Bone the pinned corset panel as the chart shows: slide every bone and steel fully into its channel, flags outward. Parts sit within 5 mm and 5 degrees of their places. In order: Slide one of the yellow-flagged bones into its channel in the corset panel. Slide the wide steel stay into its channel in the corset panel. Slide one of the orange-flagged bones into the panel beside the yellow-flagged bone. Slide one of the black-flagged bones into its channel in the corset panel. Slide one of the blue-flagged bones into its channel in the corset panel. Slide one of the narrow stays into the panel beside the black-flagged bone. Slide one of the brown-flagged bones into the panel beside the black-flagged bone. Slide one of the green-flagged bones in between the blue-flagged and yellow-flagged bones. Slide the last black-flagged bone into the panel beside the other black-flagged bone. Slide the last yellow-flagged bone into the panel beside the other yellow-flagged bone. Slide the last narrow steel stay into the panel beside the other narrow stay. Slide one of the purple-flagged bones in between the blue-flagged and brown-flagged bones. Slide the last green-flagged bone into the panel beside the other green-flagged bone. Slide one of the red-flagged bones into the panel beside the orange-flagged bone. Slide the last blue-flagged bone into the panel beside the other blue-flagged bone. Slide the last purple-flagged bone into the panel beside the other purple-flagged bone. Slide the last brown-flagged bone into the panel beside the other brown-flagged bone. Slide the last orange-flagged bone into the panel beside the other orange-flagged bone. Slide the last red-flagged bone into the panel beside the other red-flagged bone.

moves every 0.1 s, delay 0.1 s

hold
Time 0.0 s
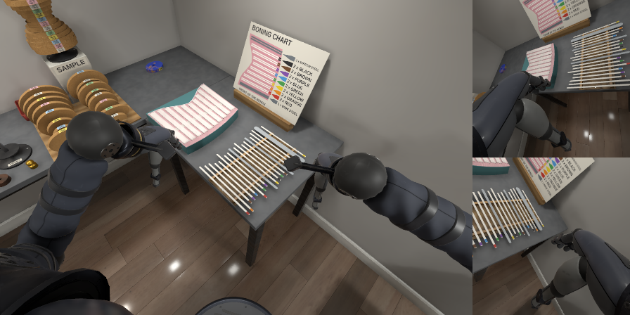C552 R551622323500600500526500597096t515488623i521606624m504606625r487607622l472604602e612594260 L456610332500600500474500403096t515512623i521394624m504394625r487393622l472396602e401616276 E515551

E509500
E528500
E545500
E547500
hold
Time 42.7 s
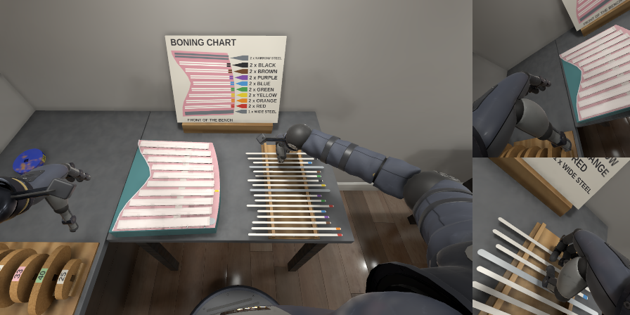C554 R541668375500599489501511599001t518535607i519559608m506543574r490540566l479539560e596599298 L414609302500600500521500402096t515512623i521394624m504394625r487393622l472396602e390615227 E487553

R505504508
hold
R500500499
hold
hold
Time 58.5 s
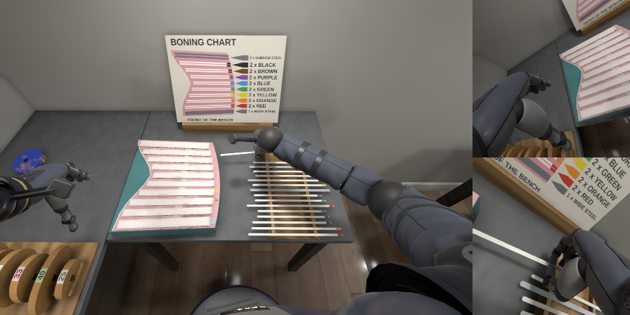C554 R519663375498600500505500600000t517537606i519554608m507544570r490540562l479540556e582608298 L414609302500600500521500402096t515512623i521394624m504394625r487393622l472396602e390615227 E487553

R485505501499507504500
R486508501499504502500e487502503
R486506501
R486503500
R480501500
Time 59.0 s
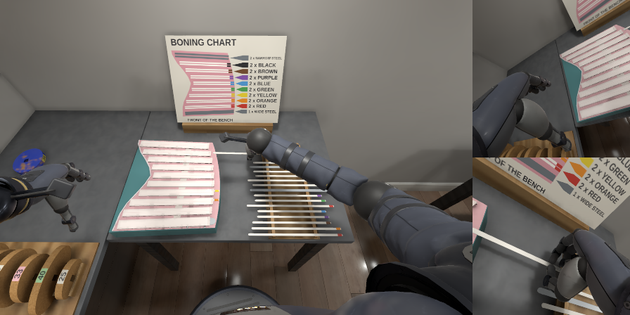C554 R510666375493600499513502599000t517537606i519554608m507544570r490540562l479540556e574611300 L414609302500600500521500402096t515512623i521394624m504394625r487393622l472396602e390615227 E487553

R473500501501500500500
R462500501
R452501502501500500500
R454501501
R465500501501500500500
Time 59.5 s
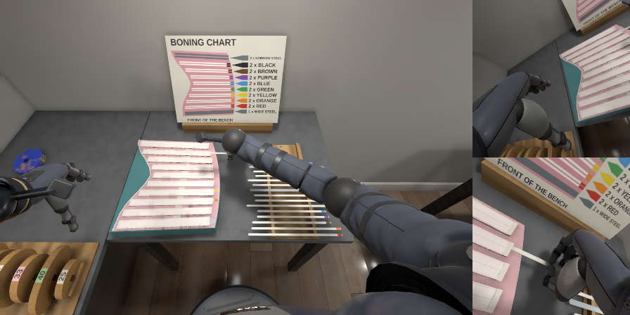C554 R492666376493600500513501599000t517537606i519554608m507544570r490540562l479540556e560612302 L414609302500600500521500402096t515512623i521394624m504394625r487393622l472396602e390615227 E487553

R480499501
R493499500501500500500
R500500500
hold
Rt501502499
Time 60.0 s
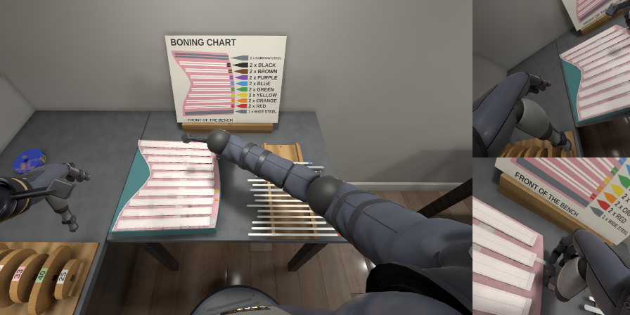C554 R484666376493600501513500599000t517537606i519554608m507544570r490540562l479540556e550611303 L414609302500600500521500402096t515512623i521394624m504394625r487393622l472396602e390615227 E487553

Rt500501500i500499500
Rt500499500i500501500
Rt500498500i500502500
Rt500497500i500503500
Rt500499500i499504500m500500501r500500501l500500501
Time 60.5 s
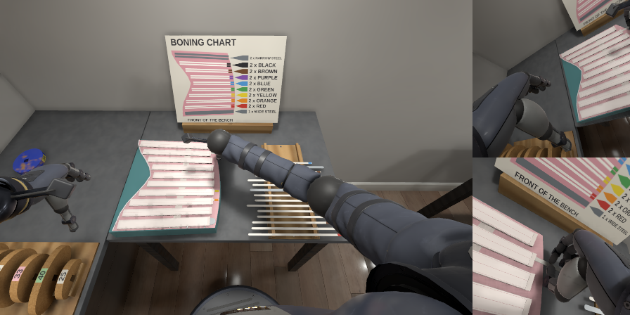C554 R484666376493600501513500599000t517536606i519555608m507544570r490540562l479540556e550611303 L414609302500600500521500402096t515512623i521394624m504394625r487393622l472396602e390615227 E487553

Rm500500502r500500502l500500502
R503499500e504498503
R507499500m500500502r500500502l500500502
R518497499497499499500m500500502r500500502
R530494498492497499500
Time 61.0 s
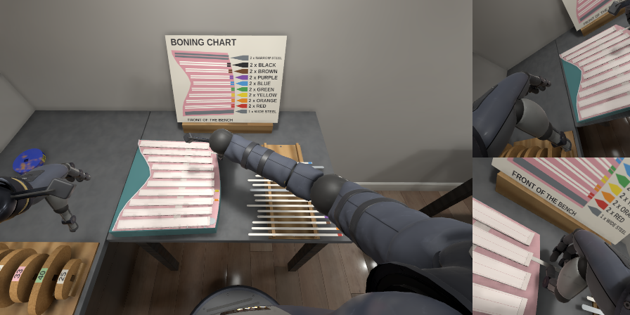C554 R487666376493600501513500599001t517535606i518559608m507543573r490540564l478539558e552610304 L414609302500600500521500402096t515512623i521394624m504394625r487393622l472396602e390615227 E487553

R540493498491496498500r500500501l501500501
R545496495491497498500
R547500493491497499500
R547501492492497499500e538493496
R543502492493497498500
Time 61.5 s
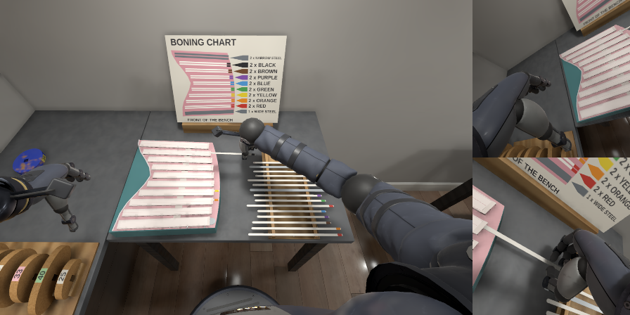C554 R510664373497599484507516598001t517535606i518559608m507543574r490540566l479539560e569609303 L414609302500600500521500402096t515512623i521394624m504394625r487393622l472396602e390615227 E487553

R536502494494498498500
R523504496495499499500
R508507498
R495506500
R487503501
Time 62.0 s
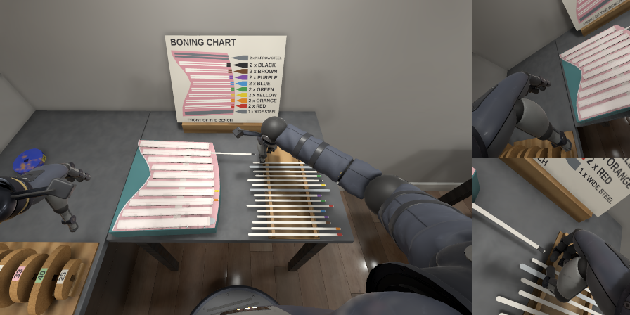C554 R522666370499597476505524597001t517535606i518559608m507543574r490540566l479539560e580607301 L414609302500600500521500402096t515512623i521394624m504394625r487393622l472396602e390615227 E487553

R475500502
R459499502
R449498503
R446498503
R448499503
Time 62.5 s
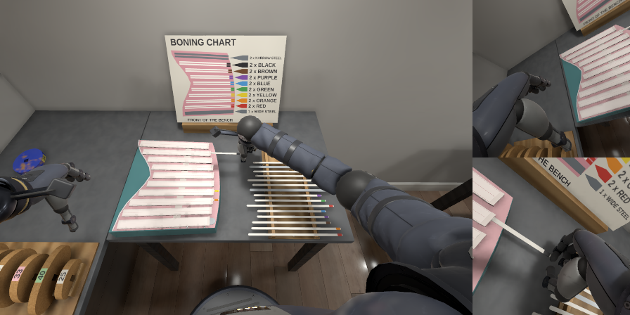C554 R503666371499597476505524597001t517535606i518559608m507543574r490540566l479539560e566608305 L414609302500600500521500402096t515512623i521394624m504394625r487393622l472396602e390615227 E487553

R452499503e458492509
R464498502
R477497501
R487497500
R493498500
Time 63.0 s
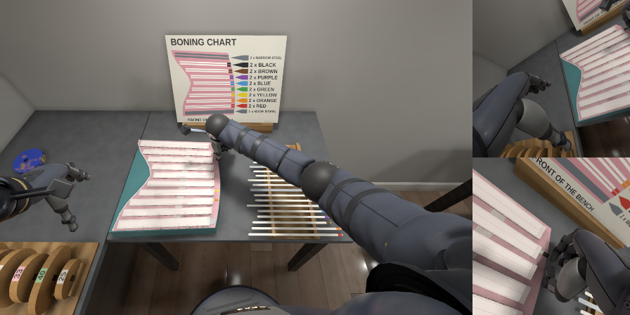C554 R483665373499597476505524597001t517535606i518559608m507543574r490540566l479539560e546605309 L414609302500600500521500402096t515512623i521394624m504394625r487393622l472396602e390615227 E487553

R496499500
R497500500
hold
hold
R505497500501499500500
R514494499503499500500
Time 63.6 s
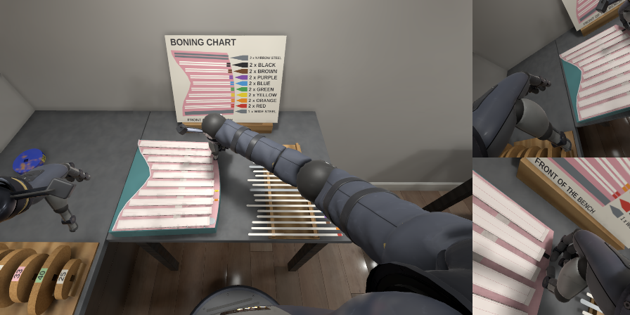C554 R482665373499597477505523597001t517535606i518559608m507543574r490540566l479539560e545605309 L414609302500600500521500402096t515512623i521394624m504394625r487393622l472396602e390615227 E487553

R531495499503499500500
R545498498503499500500
R552500498503499500500
R553502497502499500500e549502489
R552504497502499500500e548499488
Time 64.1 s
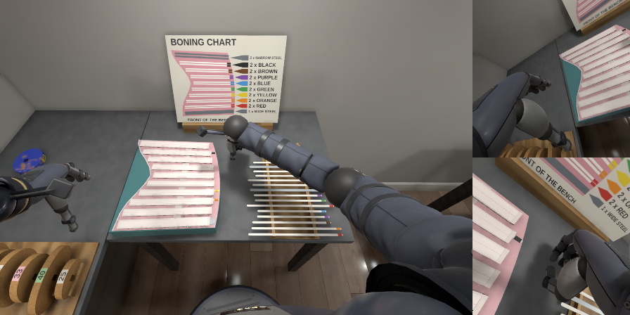C554 R499663372500598483504517598001t517535606i518559608m507543574r490540566l479539560e562608306 L414609302500600500521500402096t515512623i521394624m504394625r487393622l472396602e390615227 E487553

R552504497503499500500e546497485
R552505497503499500500e544496483
R553505498503500500500e541494483
R551508498502500500500e538493483
R546510498501499500500
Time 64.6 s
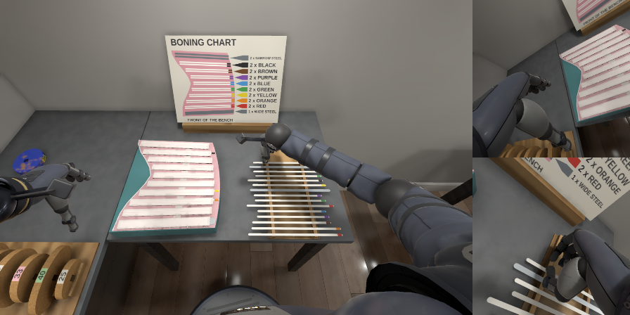C554 R528666371500599488502512599001t517535606i518559608m507543574r490540566l479539560e587606297 L414609302500600500521500402096t515512623i521394624m504394625r487393622l472396602e390615227 E487553

R534510498501499500500
R522508499
R510504500
R503501500
hold
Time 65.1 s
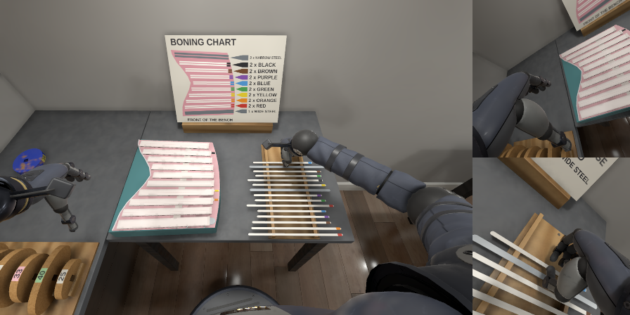C554 R544670370500599489501511599001t517535606i518559608m507543574r490540566l479539560e598603292 L414609302500600500521500402096t515512623i521394624m504394625r487393622l472396602e390615227 E487553

hold
R500506499500501500500
R500511499
R500510499
R500506501501500500500
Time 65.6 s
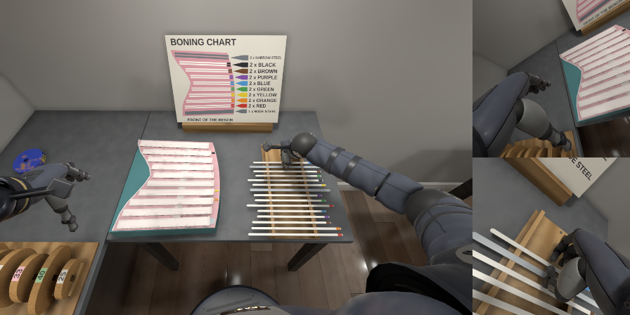C554 R544672370500599489502511599001t517535606i518559608m507543574r490540566l479539560e597604291 L414609302500600500521500402096t515512623i521394624m504394625r487393622l472396602e390615227 E487553

R500503503508500500500
R500501503514500500500
R500500501511500500500
R500500500
hold
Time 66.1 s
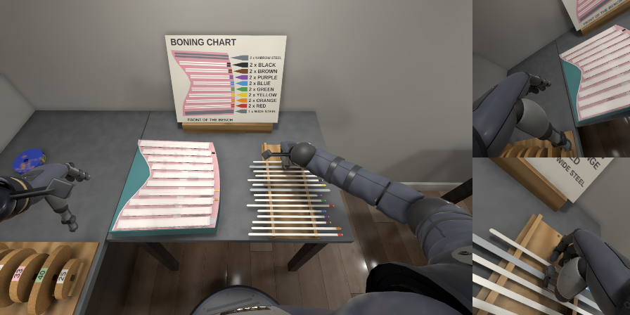C554 R544673371500600504502496600001t517535606i518559608m507543574r490540566l479539560e598607288 L414609302500600500521500402096t515512623i521394624m504394625r487393622l472396602e390615227 E487553

Rt500500501
Ri500499500
Rt500504501i500495500
hold
Rt500503500i501495500
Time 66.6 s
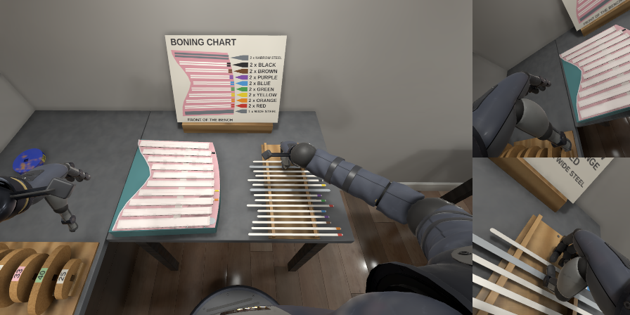C554 R544673371500600504502496600000t517537607i518556608m507543574r490540566l479539560e598607288 L414609302500600500521500402096t515512623i521394624m504394625r487393622l472396602e390615227 E487553

Rt500499499i500499499
R500499500t501500498i501498498m500500499r500500499l500500499
R500496500m500500498r500500498l500500498
R499488500t500502499m500500497r500500497l500500497
R497479498t500502500
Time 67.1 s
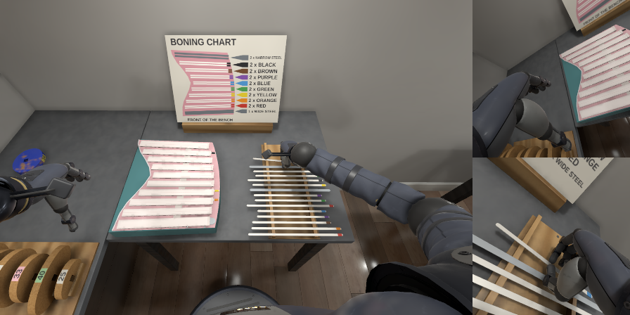C554 R544672371500600504502496600000t518537605i519555607m507543572r490540564l479539558e598607287 L414609302500600500521500402096t515512623i521394624m504394625r487393622l472396602e390615227 E487553

R488477491
R475479482499500501500t500501500i500498500e498499502
R466486475498500501500m500500499e491505502
R462493472e485511501
R462499472498500500500
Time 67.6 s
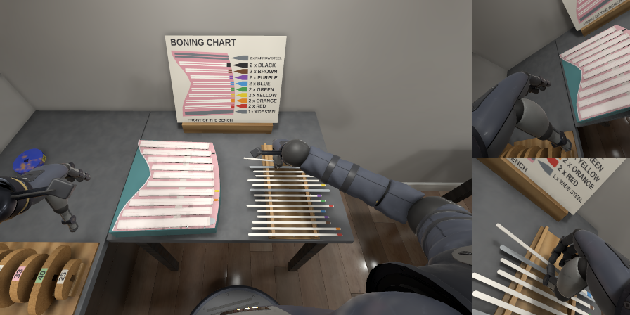C554 R532662363499600503502498600000t518538606i519555608m507543570r490540563l479539557e598606288 L414609302500600500521500402096t515512623i521394624m504394625r487393622l472396602e390615227 E487553

R465500475
R473501480498500501500
R482501487
R491500493
hold
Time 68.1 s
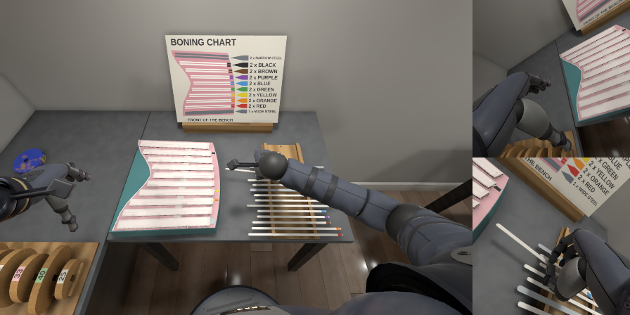C554 R518662352498600500502500600000t518538606i519554608m507543570r490540563l479539557e589613287 L414609302500600500521500402096t515512623i521394624m504394625r487393622l472396602e390615227 E487553

hold
R499500501
R496500500504496498500
R492500499509493497500
R491502499510492497500
R491504499508493498500
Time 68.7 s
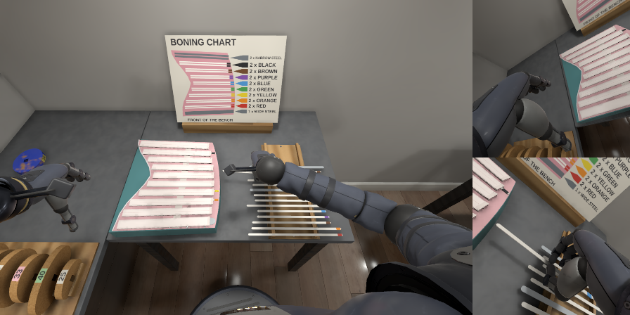C554 R515662352501600508495492600000t518538606i519554608m507543570r490540563l479539557e589614286 L414609302500600500521500402096t515512623i521394624m504394625r487393622l472396602e390615227 E487553

R491507500505496499500
R489508500
R486505500
R484502500e486503506
R476500500498500500500
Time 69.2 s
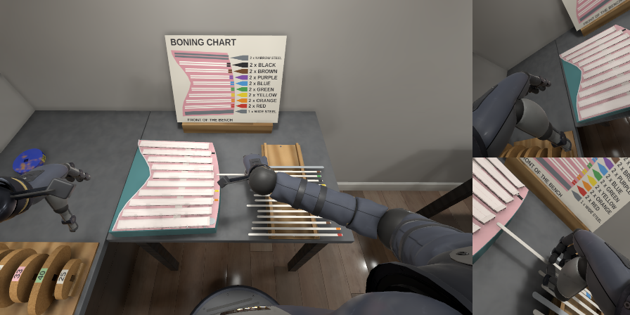C554 R510665352502599514490486599000t518538606i519554608m507543570r490540563l479539557e585616286 L414609302500600500521500402096t515512623i521394624m504394625r487393622l472396602e390615227 E487553

R469500501495500500500
R463501501493500500500
R463501501493500500500
R471500501494500500500
R482500501496500500500
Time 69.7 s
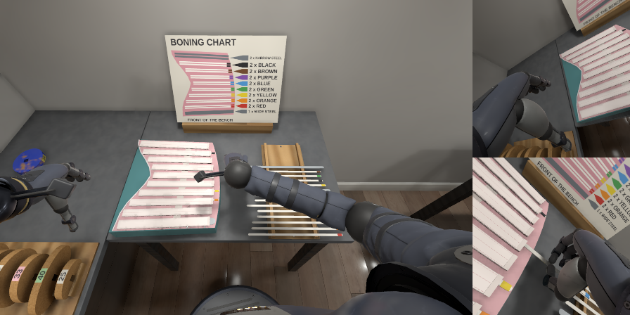C554 R493666352502600505490495599000t518537606i519554608m507543570r490540563l479539557e569618291 L414609302500600500521500402096t515512623i521394624m504394625r487393622l472396602e390615227 E487553

R492500500
hold
hold
hold
hold
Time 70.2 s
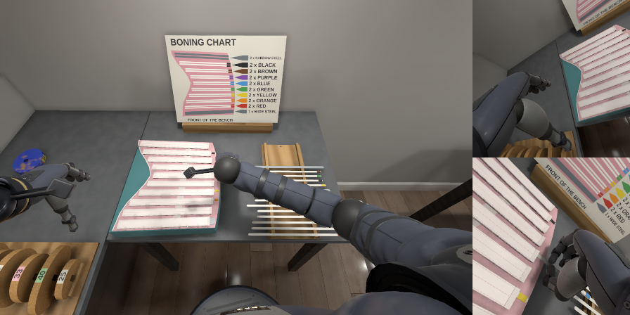C554 R488666353502600502490498600000t518537606i519554608m507543570r490540563l479539557e564618293 L414609302500600500521500402096t515512623i521394624m504394625r487393622l472396602e390615227 E487553

hold
R501501500
hold
R501501500
hold
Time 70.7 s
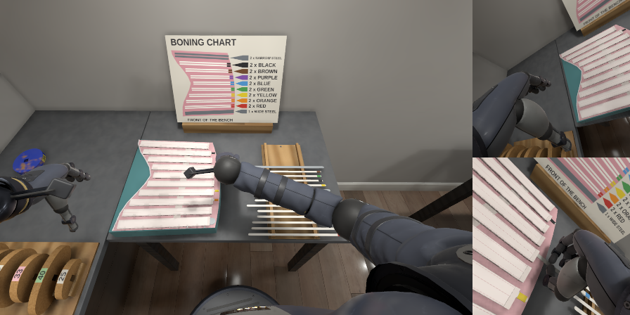C554 R488666353502600502490498600000t518537606i519554608m507543570r490540563l479539557e564618293 L414609302500600500521500402096t515512623i521394624m504394625r487393622l472396602e390615227 E487553

hold
Rt500501500
Rt500501500i500500501
Rt500498500i500502500
Rt500497500i500503500
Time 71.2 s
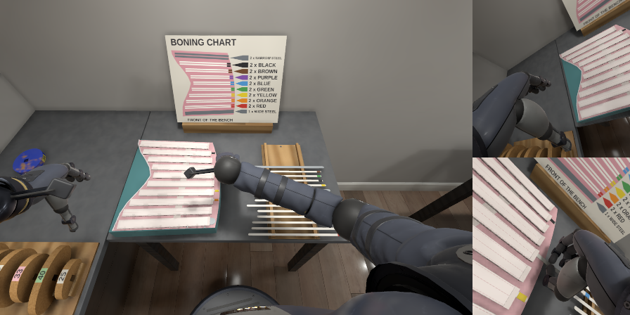C554 R489666353502600502490498600000t518537607i519554608m507543570r490540563l479539557e564618293 L414609302500600500521500402096t515512623i521394624m504394625r487393622l472396602e390615227 E487553

Rt500496500i500504500
Rt500498500i499504500m500500501r500500501l500500501
Ri499503500m500500503r500500502l500500502
Rm500500503
R502499500m500500503r500500502l500500502
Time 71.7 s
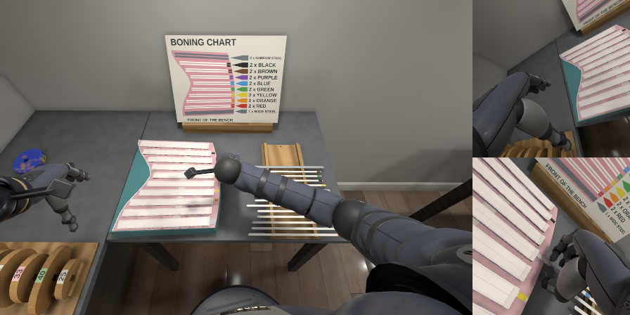C554 R489666352502600502490498600003t518534606i518559608m507543571r490540564l479539558e564618293 L414609302500600500521500402096t515512623i521394624m504394625r487393622l472396602e390615227 E487553

R506499500
R515497500497501500500e512496502
R524494500493503500500e518493504
R532494500490504500500
R538496497489504500500
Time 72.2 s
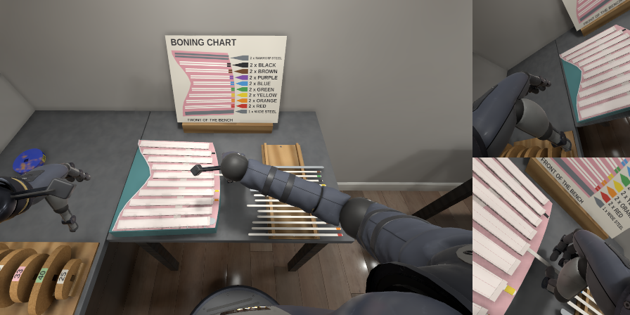C554 R495665352502600497492503600003t518533606i518560608m507543574r490540566l478539559e569617293 L414609302500600500521500402096t515512623i521394624m504394625r487393622l472396602e390615227 E487553

R541499495489504500500
R542500493489504500500
R538501493490504500500
R532502494492503500500
R521504496494502500500
